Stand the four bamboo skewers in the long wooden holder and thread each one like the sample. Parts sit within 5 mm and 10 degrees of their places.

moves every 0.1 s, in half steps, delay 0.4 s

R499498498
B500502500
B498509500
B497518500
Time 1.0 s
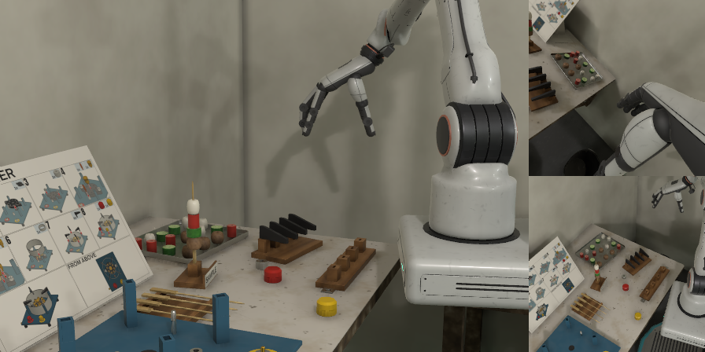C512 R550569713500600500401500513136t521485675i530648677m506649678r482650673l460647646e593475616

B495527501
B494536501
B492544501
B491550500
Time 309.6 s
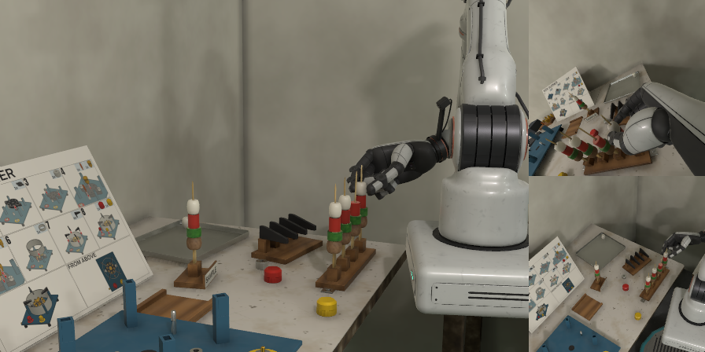C512 R560590640450541424419510558004t522557676i522602678m509563597r485558586l469557578e610480614

Ri500505500m500500505r500500503l501500502
R501496502502500499500t500491500i500500501r500500503l501500502
R510486515512498492500i500497500m500500502r500500502l501500502
R519474529521498485500i500496500r500500502l501500502
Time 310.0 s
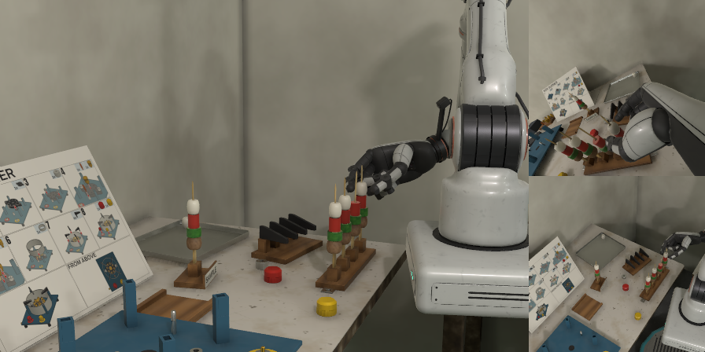C512 R560590640450541424419510558023t521543676i522611678m509562601r486557589l469556580e610480614

R522468534525496483500i500496500m500500501l501500502
R518472531521496485500i500496500
R510484520513498491500i500496500l500499502
Ri500495500l500499501
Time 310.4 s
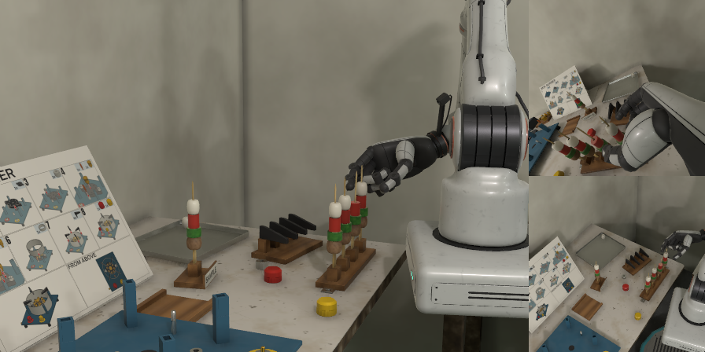C512 R562588642452547426419510558037t521529676i522612678m509562605r486557593l469556582e610479613

R499500498502500499500
hold
hold
hold
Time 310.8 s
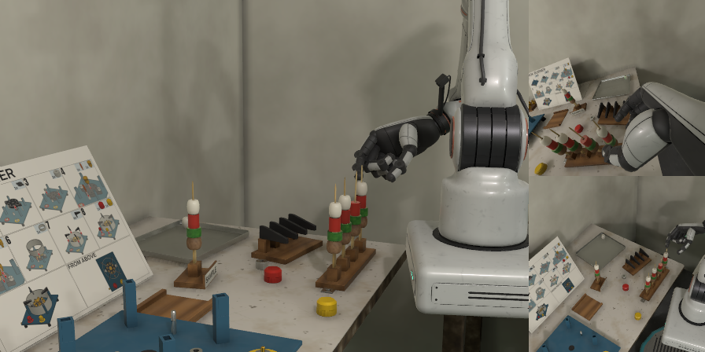C512 R565585648458560432419510558035t521529676i522607678m509562605r486557594l470556584e608474605

Rt500495501i500506501m500500506
Rt500482503i502518503m499503528
Rt500471502i506533501m497532559
Rt500463498i508531499m499575564
Rt500472496i509525496m500574541
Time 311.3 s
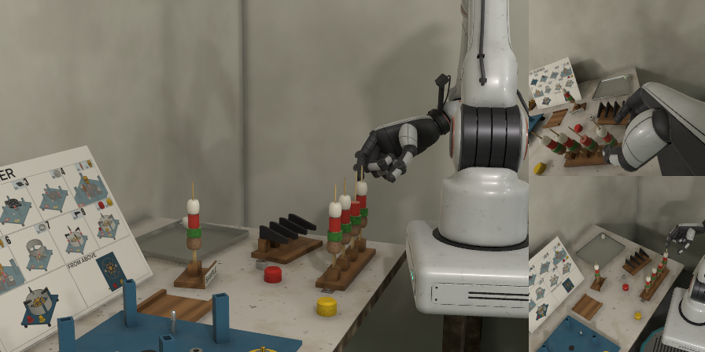C512 R565585648458560432419509558033t521529676i522605678m509562605r486557594l469555585e608474604

Ri507513497m503555512
Rm502524500
hold
R496498500t500503501i500494501m500495500
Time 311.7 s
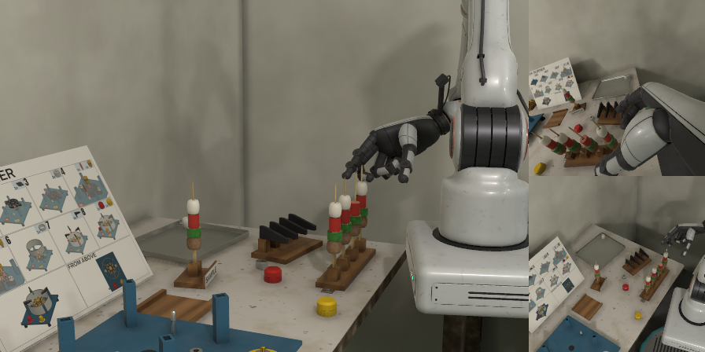C512 R565585648458560432419509558111t521494678i529640679m506611675r486557594l469555585e608474604

R476498505502500499500t500508501i500488501m500488500
R452498515505500497500t500514501i500486501m500488500
R426498526509498496500t500513501i500488500m500488500
R407498533511498495500t500512500i500489500m500488500
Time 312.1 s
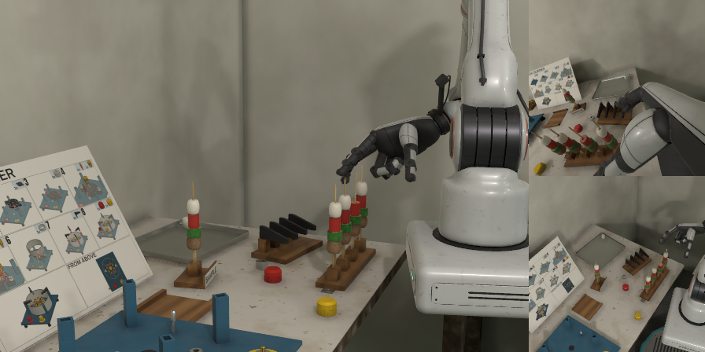C512 R565585648458560432419509558136t521484675i534649677m509649678r486557594l469555585e608474604

R399498535511498495500t500512500i500489500m500488500
R399496535513500496500t500511500i500488500m500488500
R401496534513502496500t500511500i500488500m500488500
R397496536513502496500t500511500i500488500m500488500
